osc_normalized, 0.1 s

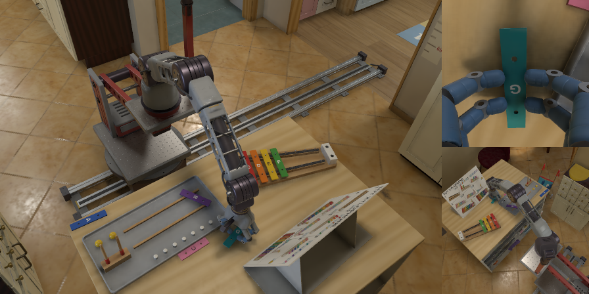R 1002 -90 14, 1 0 -100, -96 -29 -1, 20, tips 18 -18 130, 18 18 130, -18 18 130, -18 -18 130. Base. Camera 1509 -539 1204, -54 39 -75, 56 83 2

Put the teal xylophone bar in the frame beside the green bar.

[-0.031, 0.070, 0.034, 0.000, -0.001, 0.036, 0.92, 0.000, 0.007, -0.002, 0.000, -0.007, 0.000, 0.000, -0.006, 0.000, 0.000, 0.006, 0.000, 0.000, 0.000, 0.000]
